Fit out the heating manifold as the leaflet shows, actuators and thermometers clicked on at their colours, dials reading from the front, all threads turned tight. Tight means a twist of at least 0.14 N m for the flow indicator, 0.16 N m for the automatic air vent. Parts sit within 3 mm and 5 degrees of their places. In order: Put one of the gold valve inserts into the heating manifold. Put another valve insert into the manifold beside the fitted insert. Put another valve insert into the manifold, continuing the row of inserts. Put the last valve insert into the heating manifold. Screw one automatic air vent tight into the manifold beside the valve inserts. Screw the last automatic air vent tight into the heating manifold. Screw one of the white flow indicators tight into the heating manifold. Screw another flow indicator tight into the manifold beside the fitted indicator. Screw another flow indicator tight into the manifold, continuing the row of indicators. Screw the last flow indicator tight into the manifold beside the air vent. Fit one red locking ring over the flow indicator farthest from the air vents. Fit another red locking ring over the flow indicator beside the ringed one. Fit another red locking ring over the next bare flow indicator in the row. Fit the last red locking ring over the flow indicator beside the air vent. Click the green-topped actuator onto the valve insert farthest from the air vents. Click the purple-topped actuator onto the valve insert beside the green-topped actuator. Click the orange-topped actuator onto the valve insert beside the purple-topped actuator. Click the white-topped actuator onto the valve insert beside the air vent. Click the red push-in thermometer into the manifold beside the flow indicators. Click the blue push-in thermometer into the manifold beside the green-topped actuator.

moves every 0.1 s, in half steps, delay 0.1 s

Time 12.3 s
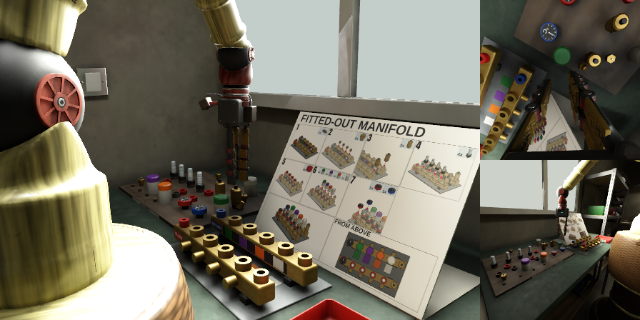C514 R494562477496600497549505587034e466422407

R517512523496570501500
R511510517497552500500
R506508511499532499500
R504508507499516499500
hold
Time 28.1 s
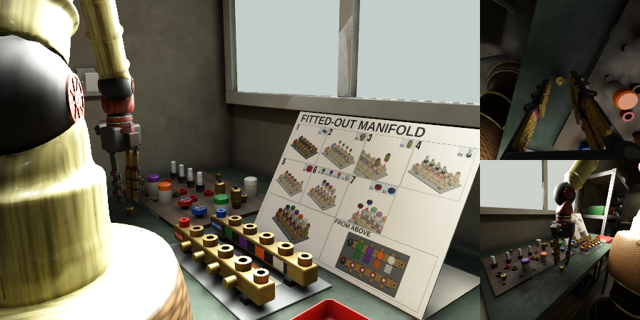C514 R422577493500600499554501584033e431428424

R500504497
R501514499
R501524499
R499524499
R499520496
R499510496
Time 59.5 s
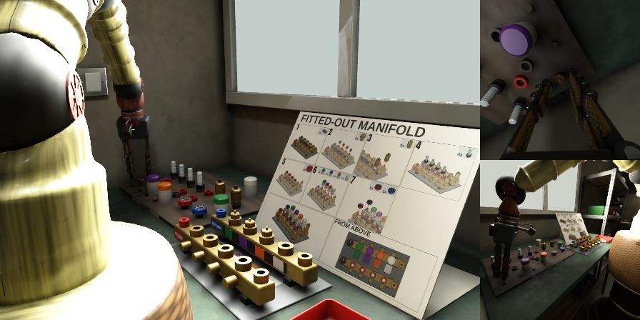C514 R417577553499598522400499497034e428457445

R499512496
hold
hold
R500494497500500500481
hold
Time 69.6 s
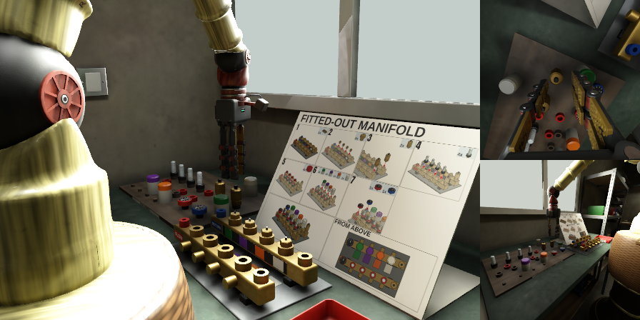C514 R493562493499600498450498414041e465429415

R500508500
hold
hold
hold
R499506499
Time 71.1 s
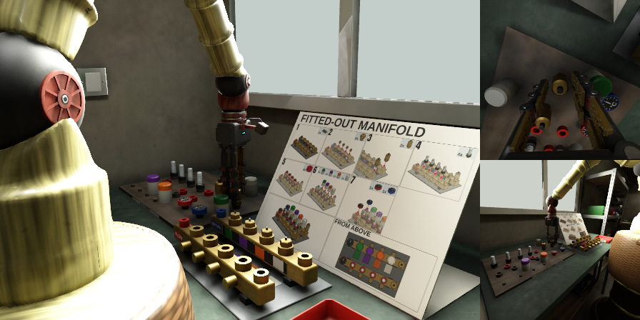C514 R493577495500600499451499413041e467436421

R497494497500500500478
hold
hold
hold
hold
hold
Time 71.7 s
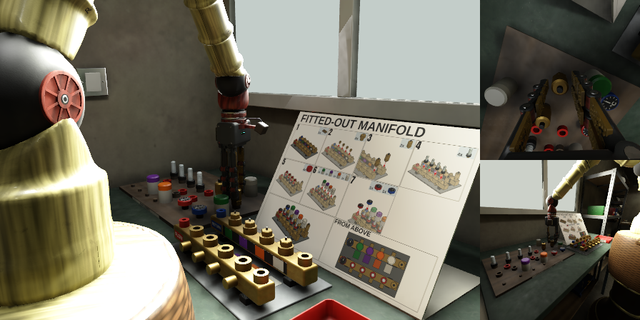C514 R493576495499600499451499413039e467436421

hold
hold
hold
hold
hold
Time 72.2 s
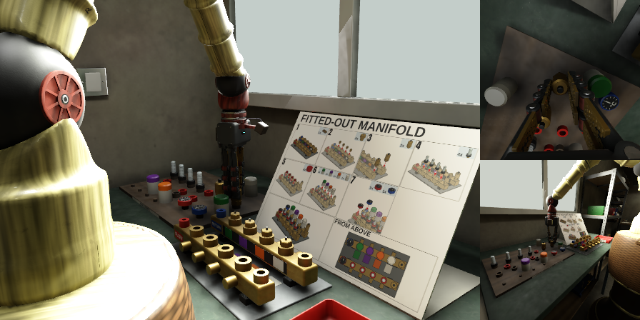C514 R493576495499600499451499413027e467436421

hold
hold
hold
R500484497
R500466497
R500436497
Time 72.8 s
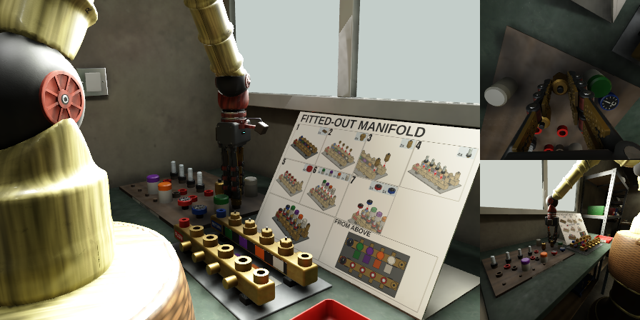C514 R493576495499600499451499413027e467436421

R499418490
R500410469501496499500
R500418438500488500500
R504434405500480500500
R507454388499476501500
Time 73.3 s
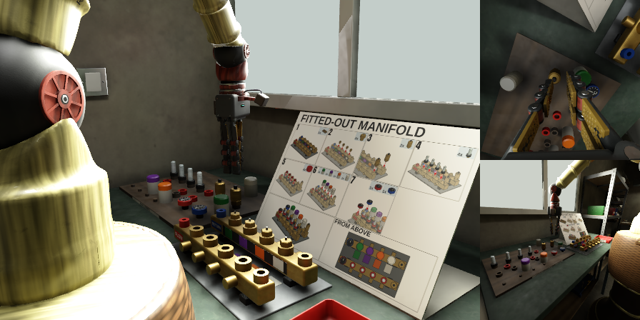C514 R494557489500600500454500411019e464424409

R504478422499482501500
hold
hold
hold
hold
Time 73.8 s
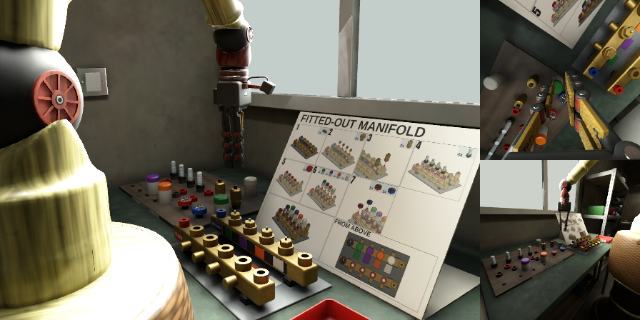C514 R495552474499600500465500406019e462417398

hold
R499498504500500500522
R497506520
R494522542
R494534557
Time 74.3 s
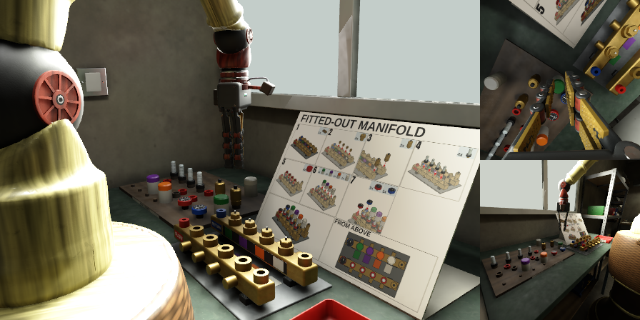C514 R495552476499600499465499406019e463418400

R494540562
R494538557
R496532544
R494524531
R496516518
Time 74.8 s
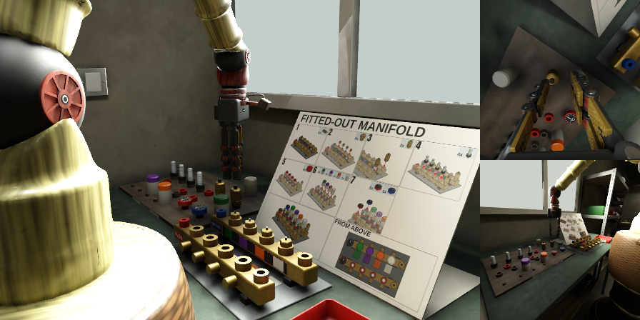C514 R493563491499600498466498406041e465428414

R499510510
hold
hold
R499496496501500499500
hold
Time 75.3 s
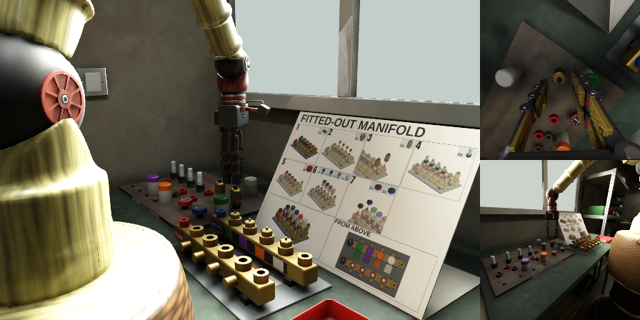C514 R493566495499600499465499406041e466431417

hold
R499506499
R497518500
R499528499
R499530499
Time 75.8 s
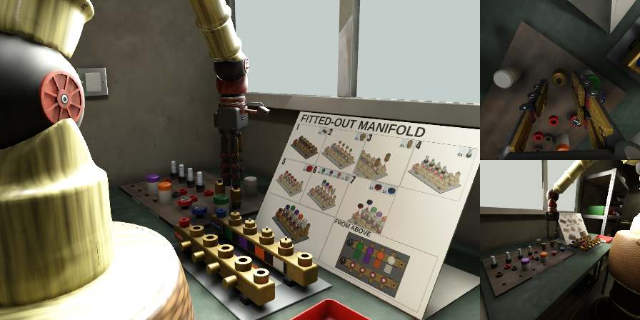C514 R493568495500600499465499406041e466432418

R500528497
R499524499
R497516497
R499510496
hold
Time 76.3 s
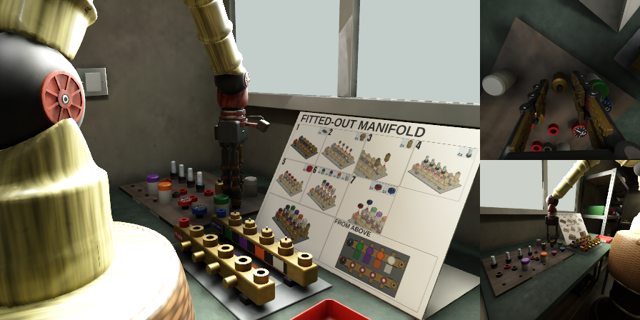C514 R493576495500600499465499406041e467436421

hold
R499496499500500500478
hold
hold
hold
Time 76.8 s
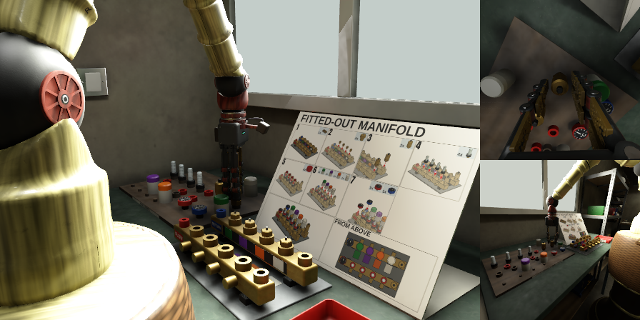C514 R493577495500600499465499406040e467436421

hold
hold
hold
hold
hold
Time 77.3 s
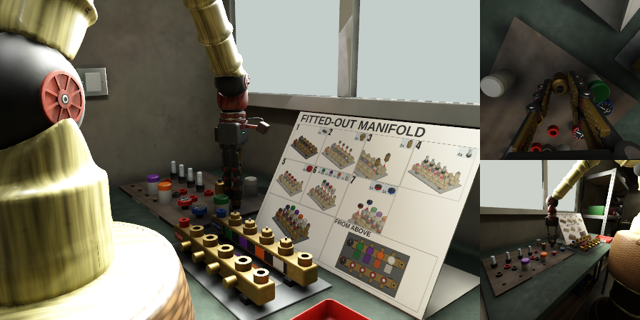C514 R493577495500600499465499406027e467436421

hold
hold
hold
R499482496
R499466496
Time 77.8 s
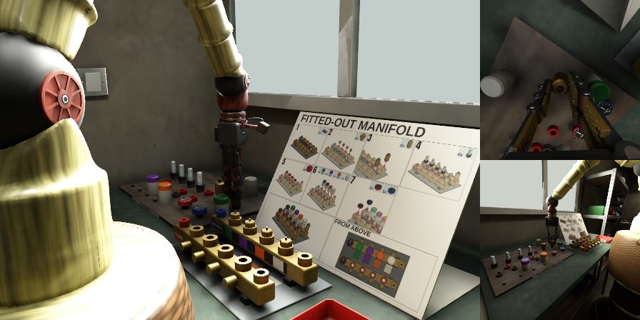C514 R493577495500600499465499406027e467436421

R499438496
R499418490
R500408466500496500500
R501418434500490500500
R505436401500482500500
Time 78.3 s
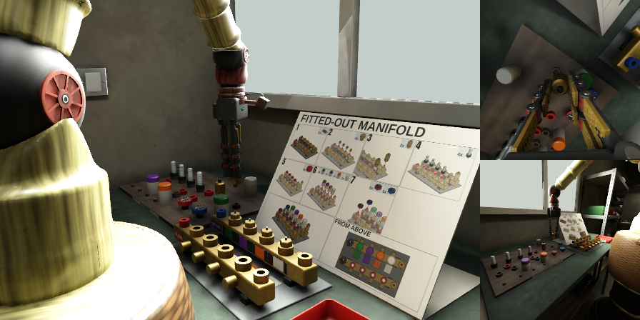C514 R493559490500600500467500405027e464427413

R510452380500478500500
R512468371499476501500
R518480368497474500500
R525488370497474500500
R529488371497474500500
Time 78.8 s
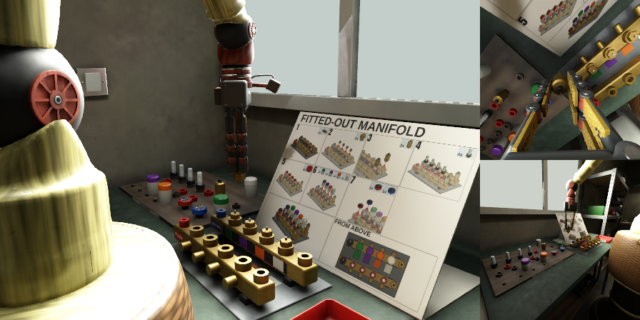C514 R497550459500600501488501401027e461412389

R535490371497474500500
R539490370499474499500
R545492373499474499500
R549494374497474497500
R554502378496474499500
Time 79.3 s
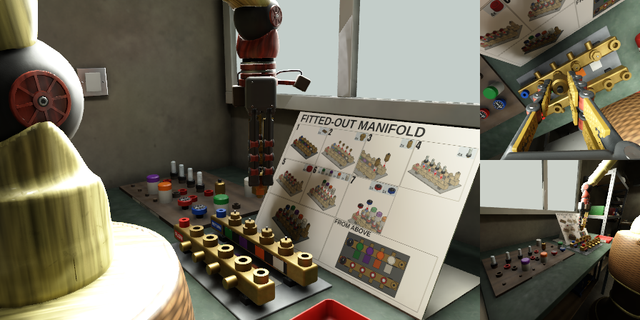C514 R507548426499600501511502401027e458406369

R558512383496476499500
R555524397499478499500
R548534415499482499500
R532540442497488497500
R518542467
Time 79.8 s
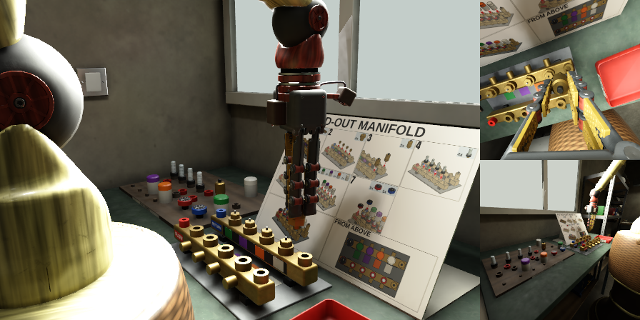C514 R520554400499600501530501405027e462406361

R507534484
R501522493
R500508497500500500500
hold
hold
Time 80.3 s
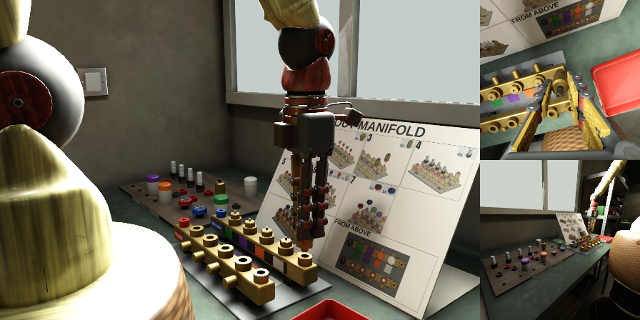C514 R522561398499600500531500405027e467409364

hold
R500500497
R501506499
R501508499
R500508497
R499508499
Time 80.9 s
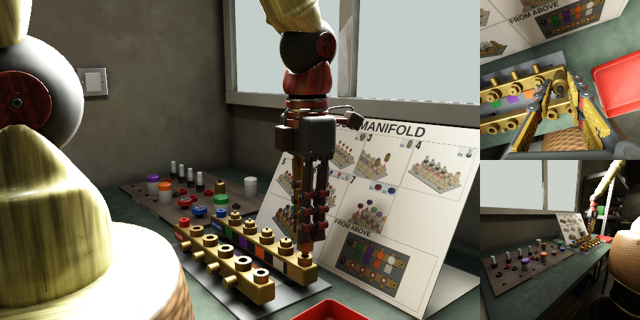C514 R522563398499600500531500405027e469410365

R497508497
R499506496
hold
R500498497
hold
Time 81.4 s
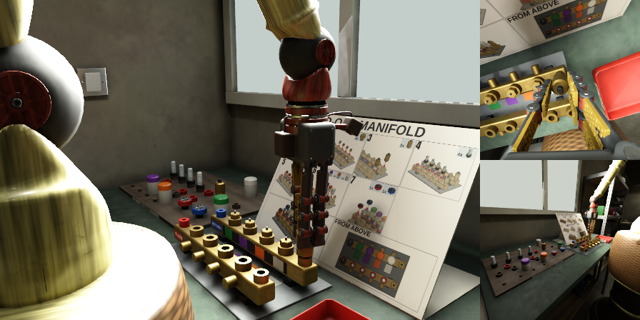C514 R522565398499600500531500405027e470410365

R500498497500508500500
R500498497500550500500
R500498497500596500500
R500498497500618500500
R500498497500622500500
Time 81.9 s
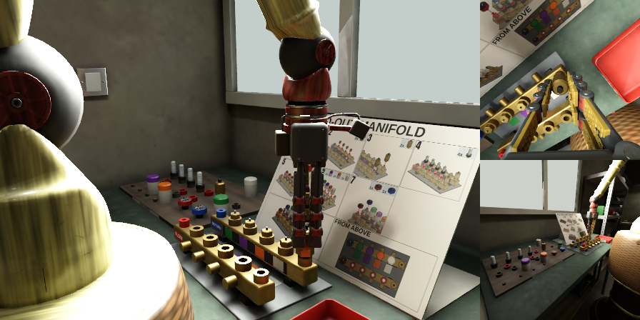C514 R522565398499600500486500401027e470411365

R500498497500624500500
R500498497500624500500
R500498497500624500500
R500498497500624500500
R499498496500626500500
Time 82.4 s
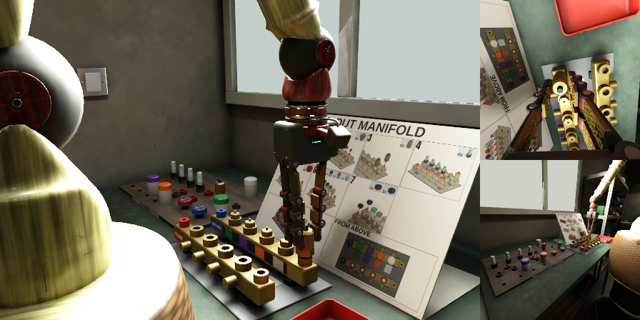C514 R522565398500600500405500468027e470410365

R499498496500624500500
R499498496500624500500
R499498496500622500500
R500498497500622500500
R500498497500624500500
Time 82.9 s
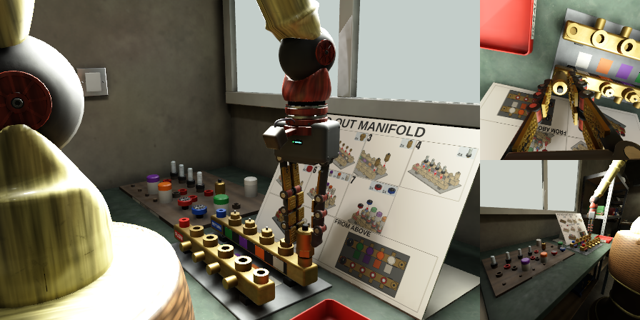C514 R522565398500600500431500572027e470410365

R500498497500624500500
R500496497500622500500
R500496497500622500500
R500496497500624500500
R500496497500624500500
